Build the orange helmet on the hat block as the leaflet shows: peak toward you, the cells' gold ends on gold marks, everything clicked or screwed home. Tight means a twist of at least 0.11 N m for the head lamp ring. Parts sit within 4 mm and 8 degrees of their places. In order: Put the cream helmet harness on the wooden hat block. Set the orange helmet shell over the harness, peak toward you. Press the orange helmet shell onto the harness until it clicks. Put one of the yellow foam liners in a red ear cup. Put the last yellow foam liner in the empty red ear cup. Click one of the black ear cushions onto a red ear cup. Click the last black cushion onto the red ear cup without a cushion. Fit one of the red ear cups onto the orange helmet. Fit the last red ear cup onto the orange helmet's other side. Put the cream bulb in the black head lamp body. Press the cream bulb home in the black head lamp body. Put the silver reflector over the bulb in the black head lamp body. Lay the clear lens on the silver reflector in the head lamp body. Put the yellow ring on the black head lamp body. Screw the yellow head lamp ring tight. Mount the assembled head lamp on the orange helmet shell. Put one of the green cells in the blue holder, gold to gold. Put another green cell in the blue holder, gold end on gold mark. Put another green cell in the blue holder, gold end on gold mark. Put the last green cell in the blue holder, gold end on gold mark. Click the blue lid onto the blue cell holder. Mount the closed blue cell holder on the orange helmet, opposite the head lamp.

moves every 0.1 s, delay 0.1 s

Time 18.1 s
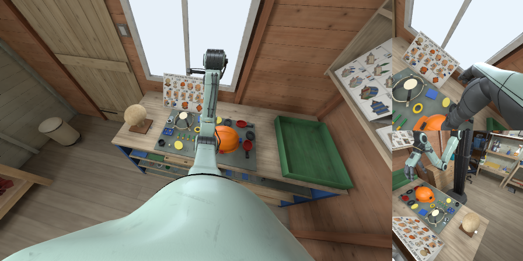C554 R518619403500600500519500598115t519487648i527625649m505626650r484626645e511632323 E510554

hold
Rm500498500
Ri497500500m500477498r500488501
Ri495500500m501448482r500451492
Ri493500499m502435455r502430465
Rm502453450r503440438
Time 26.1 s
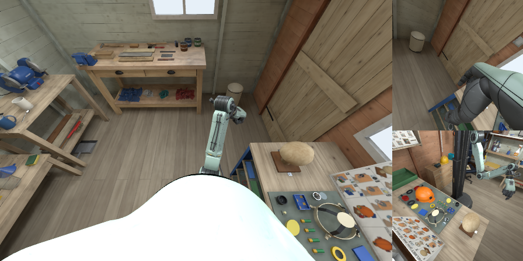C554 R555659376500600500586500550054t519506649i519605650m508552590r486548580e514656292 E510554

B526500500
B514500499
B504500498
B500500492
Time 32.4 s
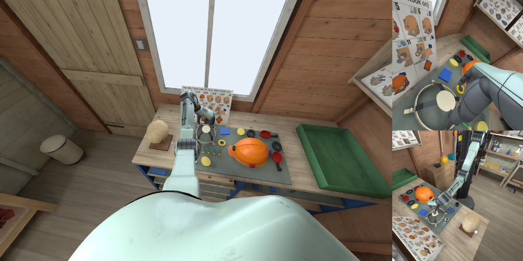C552 R520683411499600499599500489054t519506649i519606650m508552590r486548580e490629324 E464552

hold
hold
hold
hold
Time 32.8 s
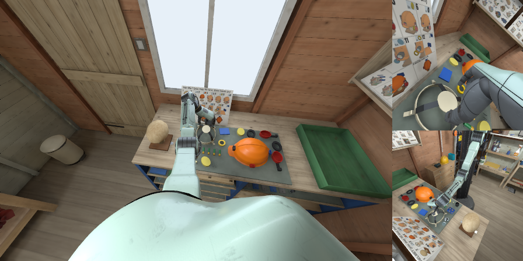C552 R521685411500600500599500488054t519506649i519606650m508552590r486548580e491628325 E464552

hold
R500505499501501500500
R500511499
R501519499
R501523499
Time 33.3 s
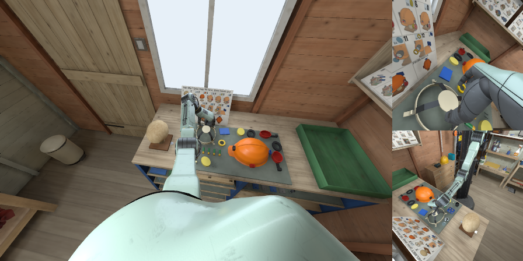C552 R521688411500600500599500487054t519506649i519606650m508552590r486548580e491629324 E464552

R500522499
R500517500
R500510500
R500506500
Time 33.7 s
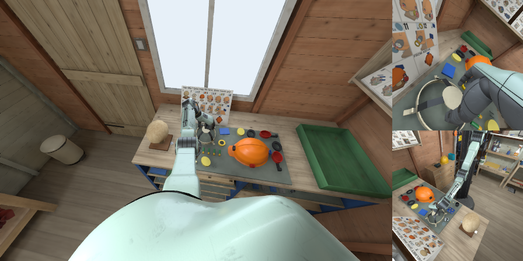C552 R521697410500600500599500487054t519506649i519606650m508552590r486548580e491628325 E464552

hold
hold
Rt500501500i500499500
Rt500504500i500495500
R500501499t500508500i500492500
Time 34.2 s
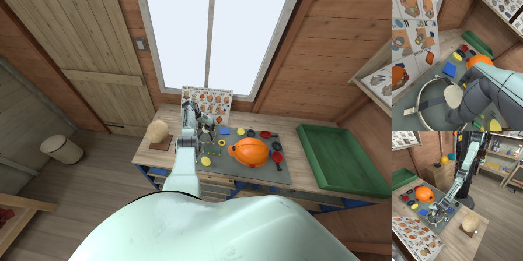C552 R521699411500600500599500487054t519506649i519605650m508552590r486548580e491628325 E464552

Rt500510500i500490500
R500500500t500503500i500495500
Rt500503500i500496500
Rt500499500i500499500
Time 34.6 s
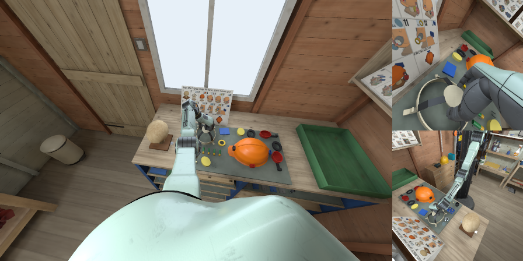C552 R521699410500600500599500487041t519514649i519596650m508552590r486548580e491628325 E464552

Rt500504500i501495500m500500498r500500499
Rt500508499i501491499m500499496r500500496
Rt500510499i501490499
Rt501509499m500500496r500500496
Rt501511499i501489499m500500496r500500497
Rm500500496r500500497
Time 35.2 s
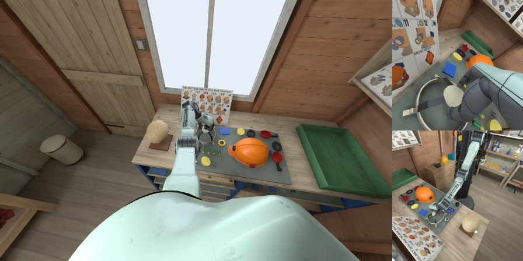C552 R521699410500600500599500487039t519515649i519594650m508552586r486548576e491628325 E464552

Rm500500496r500501497
Rt500510499i501490499m500500496r500501497
Rt500509499m500500496r500501497
Ri501491499m500500497r500501497
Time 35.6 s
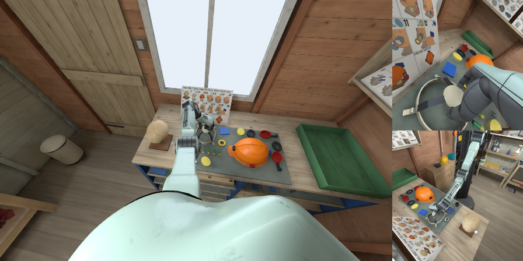C552 R521699410500600500599500487038t520516649i519594650m508552580r486549572e491628325 E464552

Rm500501497r500501497
Rt501508499
R500499500i501492500m500502499r500501498
R500496500r500501499
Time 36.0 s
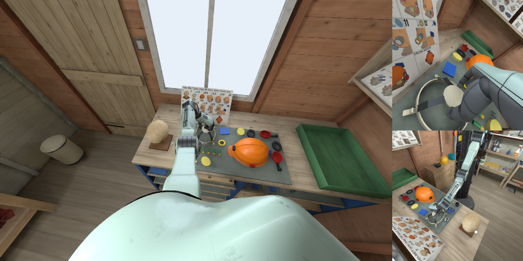C552 R521699410500600500599500487039t519515648i519594650m508553576r486550568e491628325 E464552

R500491500t500508500r500501500
R500485499500497500500t500507500i501493499
R499479500500494500500t500505500i501494499m500499502r500500502
R498474499500489500500t500504500i500496499m500499503r500499503
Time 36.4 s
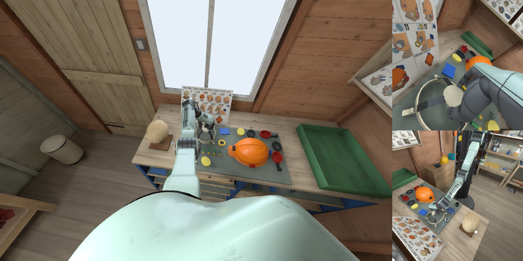C552 R521695410500600501599500489040t520515649i520594650m508554576r486552568e491630323 E464552

R498471499500485500500t500506500i500494500m500499504
R497470498500482499500t500510499i500490499m500500501r500499501
R495470499500479499500t500512499i501489499m500500499r500500499
R492470499499478500500m500501497r500501498
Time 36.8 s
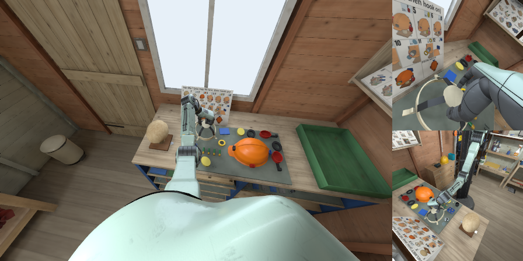C552 R520683410500600501599500510039t520515649i519594650m508553580r486551571e491638317 E464552

R491470498500478500500t500509499i501491499r500501498
R489471498500477500500t501507499i501493499
R487472498500477500500t501506500
R485473497500478500500t501506500i501494500m500499501r500499501
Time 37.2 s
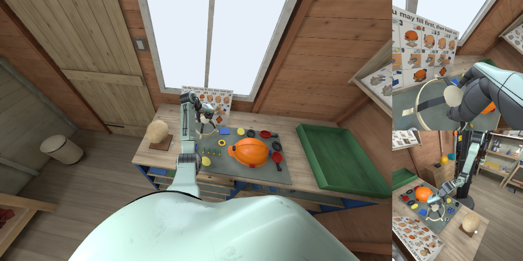C552 R516669410500600501590499544040t519515648i519594650m508554577r486551568e491643311 E464552

R483474497500478500500t500507500m500499502r500499502
R481476497499478501500t500510499i501491499m500500501r500500501
R479477496499478501500t500510499i501490499m500500499r500501499
R478478496500478500500t501509500i501491499m500501498
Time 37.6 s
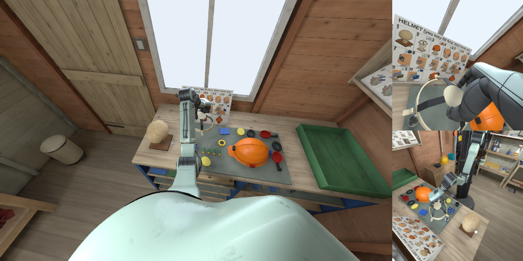C552 R509658408501600500569499572039t520515649i520594650m508553578r486551570e491645309 E464552

R476480496500478500500t501508499i501492499
R475481496500478501500i500493499
R475482496500478501500t500507499m500500501
R474484495499478501500r500499501
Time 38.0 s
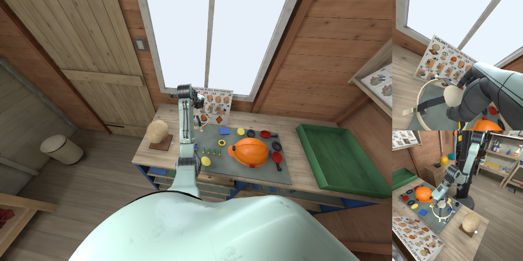C552 R498649407501600501541499591040t520515649i520594650m508554577r486552568e490645309 E464552

R473486495499477501500
R472487495500477501500
R471488495500478501500
R471489495499478501500
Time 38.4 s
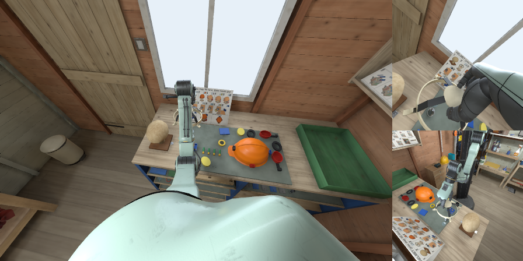C552 R486642405501600501506499600040t520515648i519594650m508554578r486551569e490644311 E464552

R470491495499478501500
R470493495500478501500
R470494495500478500500
R469495495499478500500
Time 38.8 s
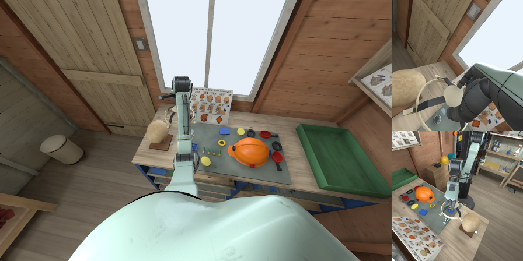C552 R472638403501600501472499596040t520515648i519594650m508554578r486551569e488641313 E464552

R469496495499478501500
R469498495499478501500
R469499495500478501500
R469501495500478501500
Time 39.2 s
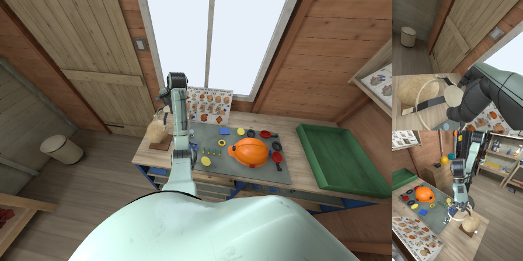C552 R458636401501600501441500581040t520515648i519594650m508554578r486551569e485638317 E464552

R469503495499478501500
R470505495499478501500
R471508495500478501500
R473511495500478500500
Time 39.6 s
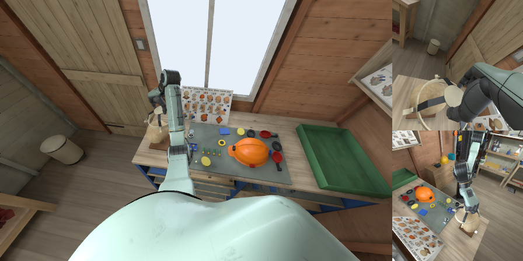C552 R445638399500600500417500556040t520515648i519594650m508554578r486551569e481634319 E464552

R476514496500479500500
R481517497500482501500
R487517498500486501500
R494514499500492500500
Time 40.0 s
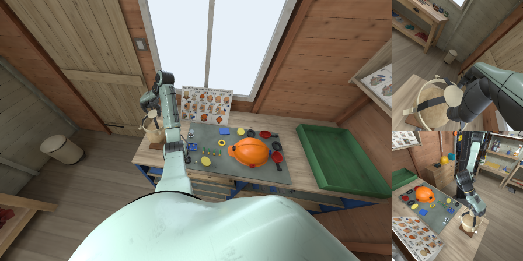C552 R434644397500600501404500527040t520515648i519594650m508554578r486551569e477631321 E464552

R498510499500496500500
hold
hold
R500499500
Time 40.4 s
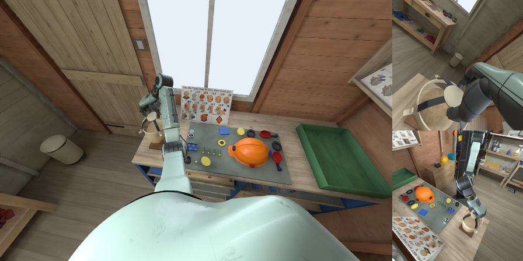C552 R432649397500600500402500518040t520515648i519594650m508554578r486551569e477631321 E464552

R500500500
hold
hold
hold
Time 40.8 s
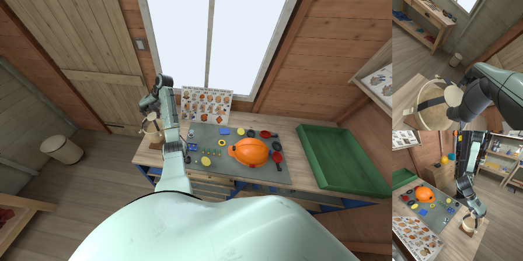C552 R432649397500600501402500519040t520515648i519594650m508554578r486551569e477631321 E464552

R500505500
R499512499500499500500
R499521499t499507500m500499501
R499528499501499500500
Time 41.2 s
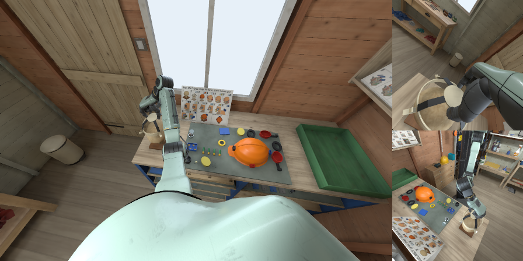C552 R432651397500600500402500518040t520515648i519594650m508554578r486551569e477632320 E464552

R499531498
R499528499t500509499i502492499
R500523500t501510499i502491499m500501499r500501499
R500518500m500501498
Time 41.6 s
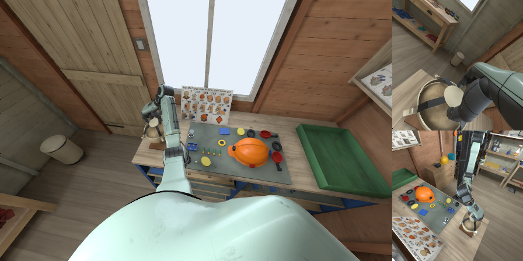C552 R431664396500600501401500517040t519515649i519593650m508553578r486551569e477637317 E464552

R500511500i501490499r500501498
R500507499t500508500i500493500r500500499
Rt500503500i500498500m500500501r500499500
R500501500t500499500i500501500r500500501
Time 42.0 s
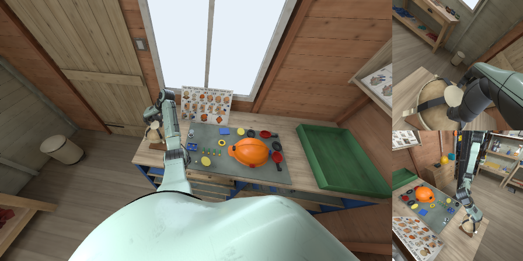C552 R431670396500600501401500517040t519515648i520594650m508554577r486552568e478638315 E464552

Rr500500501
Rt500499500
Rt500499500i500501500
Rt500497500i500503500
Rt500493500i500508500m500499504r500499503
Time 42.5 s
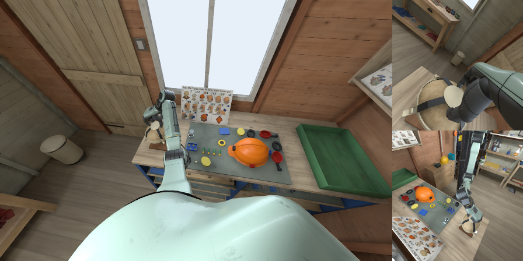C552 R431670396500600501401500517043t519513649i520596650m508554578r486551569e478638315 E464552

Rt500492500i500509500m500499506r500499506
Rt501495500m500500507r500499506
Rm500500507r500499506
Rm500499506r500498505
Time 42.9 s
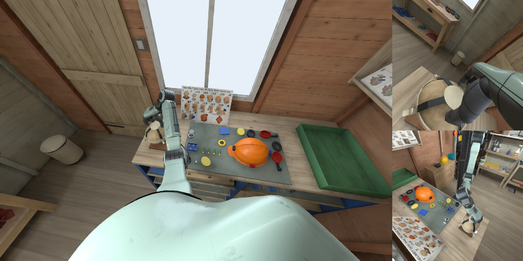C552 R431670396500600501401500517054t519506649i520605650m508553584r486550575e478638315 E464552

hold
Rr500499502
Rr500500501
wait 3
R500496500
R502492499
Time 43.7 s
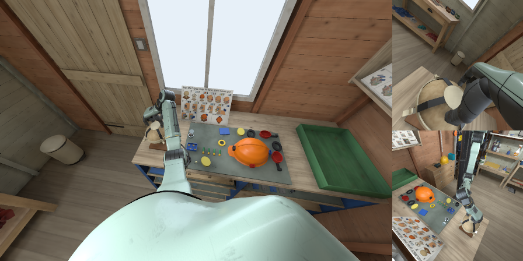C552 R431670396500600501401500517054t520506649i520605650m508552589r486548579e478638315 E464552

R508487498501503500500
R516484497502506499500t500502500i500498500
R529485495502509499500t500506500i500495500
R541489493503513499500t500509500i500491500
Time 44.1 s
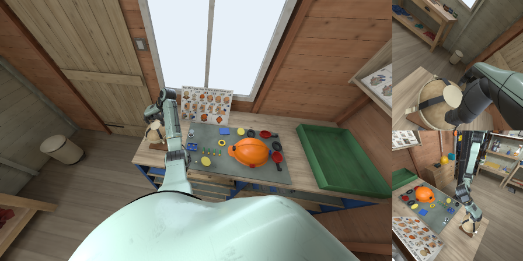C552 R435665396501600503402500522053t520506649i520605650m508552589r486548579e479640314 E464552

R551496491504516499500t500511500i500490500
R557502490504518498500t500511500i500489500
R559507490503519497500t500501500i500499500
R559509490503518497500t500504500i500495500m500500498r500500499
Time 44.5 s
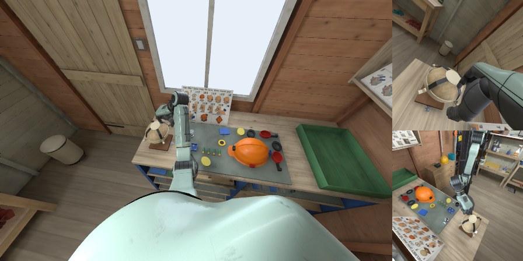C552 R457663392504600509410500544036t520518649i520594650m508552589r486548579e488649304 E464552

R559510491504518497500t499500500i500498500m500501500r500500501
R559510491504519496500t500504500i500496500m500500501
R559511490503519496500t500499500i500499500r500500501
R558512490502519496500t500504499i500495499m500500499r500500499
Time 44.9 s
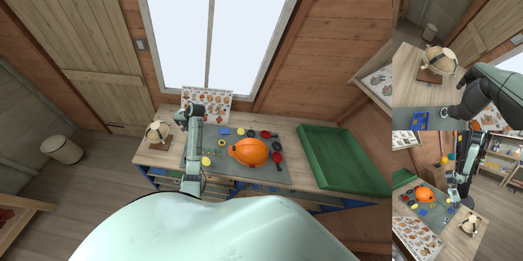C552 R483666387510599513426499568032t519520649i520590650m508552589r486548580e496657292 E464552

R558513491502519495500t500501500i500499500m500501500r500500499
R558513491503519495500
R558514491503518494500t500504500i500497500m500500499r500500499
R558515491502518494500t500501500i499500500m500500501r500500501
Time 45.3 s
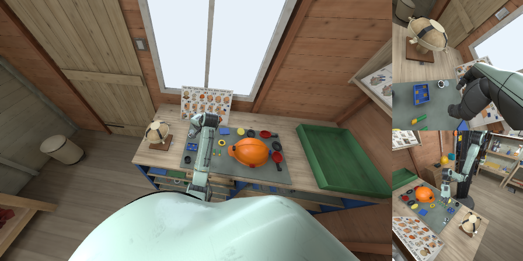C552 R509672383519597512449499586030t519522648i520589650m508553589r486548579e501661282 E464552

R558515492502519494500t500502500i500498500r500500501
R557516492501519494500t500499500i500502500
R557517492501519494500i500501500
R557518492501519494500
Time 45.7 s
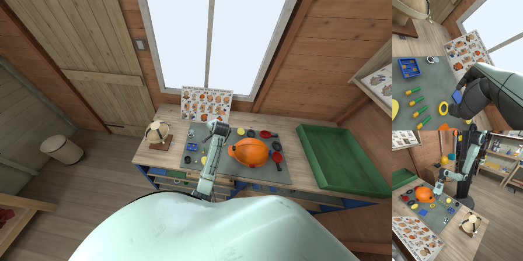C552 R535678378529595507475500597027t519524648i520588650m508553590r486548580e504664276 E464552

R555521493501519494500
R551524493500518494500
R541525494500515495500
R530523496500511496500
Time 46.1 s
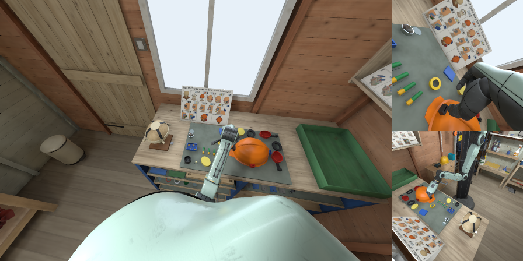C552 R559687374537593498503501600029t519523648i520589650m508553590r486548580e507664273 E464552

R518518498500506497500
R508512499500503498500
R502506499
R500502500
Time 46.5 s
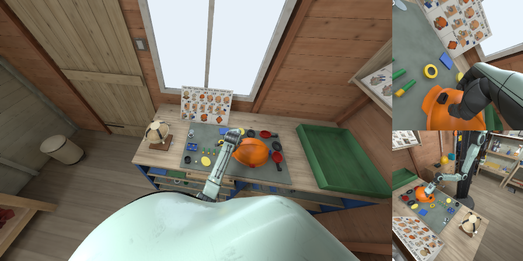C552 R569695372539592494515500599029t519523648i520589650m508553590r486548580e507664272 E464552

hold
hold
hold
R500505500500501499500
R500511499
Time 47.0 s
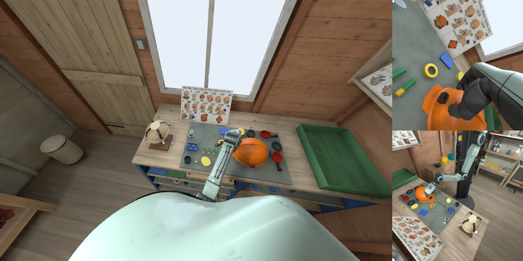C552 R569695372540592494515500599029t519523648i520589650m508553590r486548580e507664272 E464552

R500518499
R501522500
R501521500
R500516500
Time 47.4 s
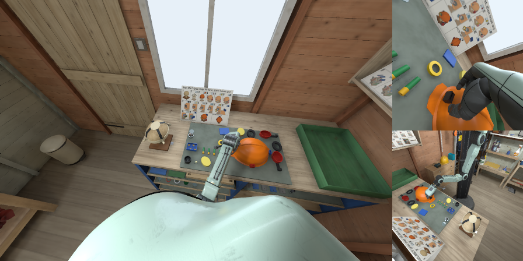C552 R569703372540591493516500599029t519523648i520589650m508553590r486548580e506665271 E464552

R499510499
R499505499
R500502500
hold
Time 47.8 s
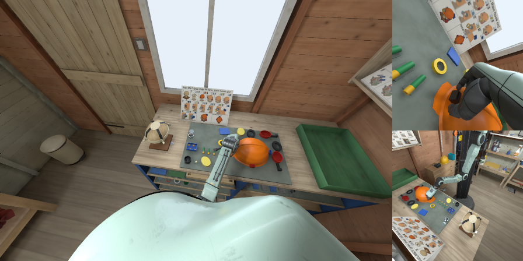C552 R569708372540591493516500599029t519523648i520589650m508553590r486548580e506665270 E464552

hold
Rt500501500i500499500
Rt500505500i500495500
Rt500508500i500492500
Rt500511500i501489500
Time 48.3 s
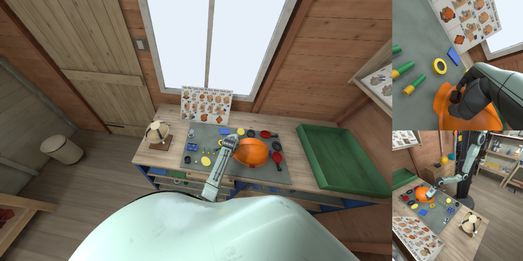C552 R569708372540591493516500599027t519524648i520587650m508553590r486548580e506665270 E464552

Rt500510500i501489500
Rt500509500i500495500
Rt501505499i501494499m500500499
R500501500t502520494i504479493m500500497r500500497
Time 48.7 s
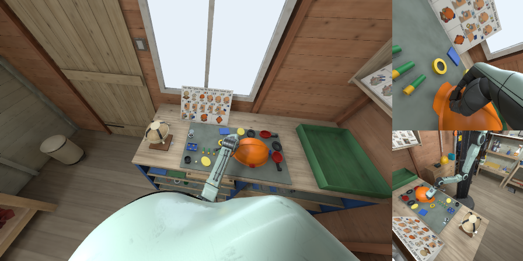C552 R569708372540591493516500599014t519533649i520579651m508553590r486548580e506665270 E464552

Rt504533487i507465485m500499496r500500496
Rt504538484i507461482m500500496
Rt504540483i508460481m500500496r500500496
Rm500500496
Rm500500496r500500497
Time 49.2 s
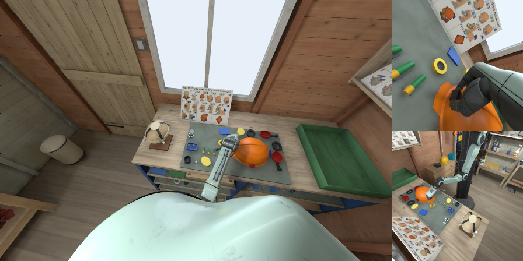C552 R569708372541591493516500599011t520535648i521577650m508553585r486548576e506665270 E464552

R500500500m500500496r500501497
hold
Rm500500496r500501497
hold
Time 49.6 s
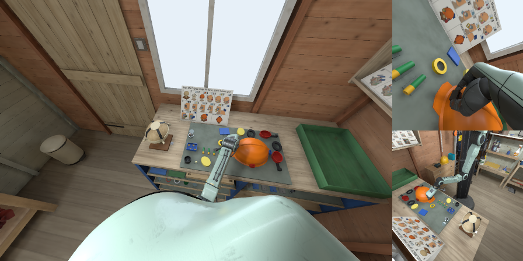C552 R569708372540591493516500599011t520535648i521577650m508553580r486549572e506665270 E464552

Rm500501497r500501497
hold
R499499500
R497495500r500501499
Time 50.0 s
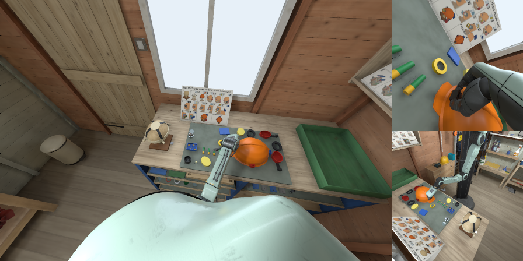C552 R569708372540591493516500599011t520535648i521577650m508554576r486550568e506665270 E464552

R494488501
R489476502
R484467502
R483463502
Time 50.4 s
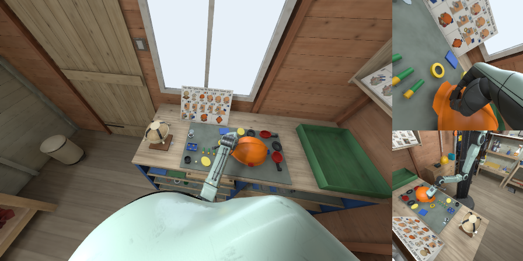C552 R565701372540591494516500599011t520535648i521577650m508554576r486551567e505665270 E464552

R484461501500499499500
R486461496500497499500
R489463489500493500500
R492472481500488500500
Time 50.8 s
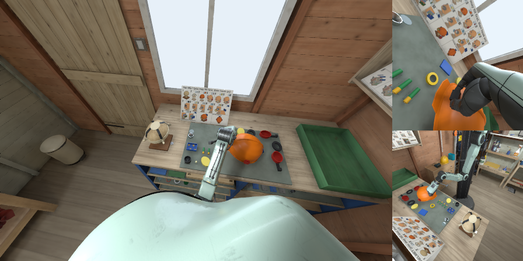C552 R558685372541591496512499599011t519535648i521577650m508554576r486551567e504665271 E464552

R496482473499484499500
R500490468499482499500
R504495466499480500500
R507499465499479500500
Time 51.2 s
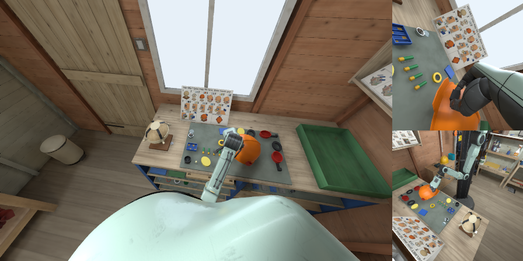C552 R557678360540591506487499599011t519535648i521577650m508554576r486551567e504667265 E464552

R509500466500480499500
R511502468500480499500
R513506470499480499500
R515515476499483500500
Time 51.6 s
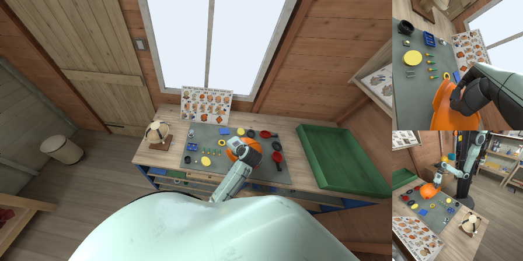C552 R561679346537591518457500590011t519535648i521577650m508554576r486551567e505668257 E464552

R516524484500487500500
R515532493500492500500
R513535501499496499500
R511532505
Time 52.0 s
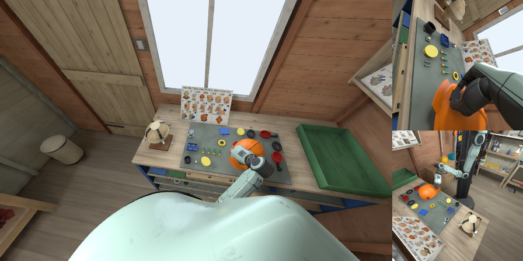C552 R566688341533591524442499582011t519535648i521577650m508554576r486551567e507668255 E464552

R509526506
R508519505500500500500t507539483m500500499
R506514504
R505511504
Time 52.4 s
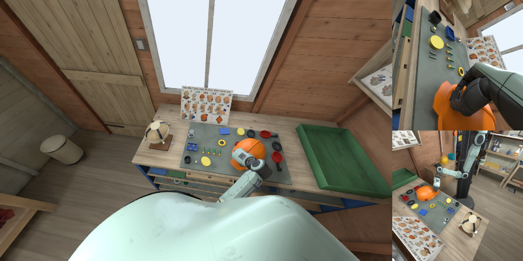C552 R571701343534591524441500581011t519535648i521577650m508554576r486551567e508668256 E464552

R504511503
R504511503
R504510503
R504507502
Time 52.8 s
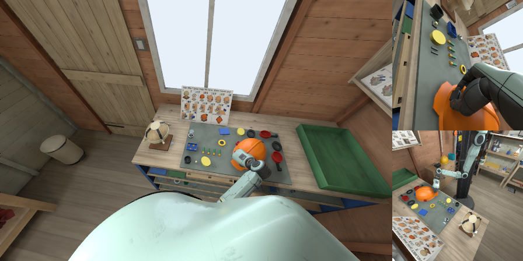C552 R573706345534591524441500581011t519535648i521577650m508554575r486551567e509667256 E464552

R502504501t504530489i505469488
R501502501t501511497i501489497
Rt500499500i500501500
hold
